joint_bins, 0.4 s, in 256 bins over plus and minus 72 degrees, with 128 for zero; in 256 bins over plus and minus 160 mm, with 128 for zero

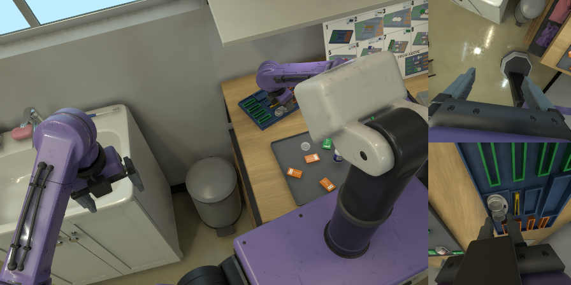R joints 90 17 56 53 -63 -87 -34, 641 -248 834, 6 -37 -93, 99 14 1, 29. L joints 159 80 60 120 9 -158 -67, 340 341 1205, 0 0 -100, 0 -100 0, 94. Torso joints 768. Base. Camera -71 197 1827, 56 -12 -82, -39 -91 -14

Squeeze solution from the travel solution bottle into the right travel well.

140 131 124 144 136 115 143 88 128 128 128 128 128 128 128 255 128 128 128 128
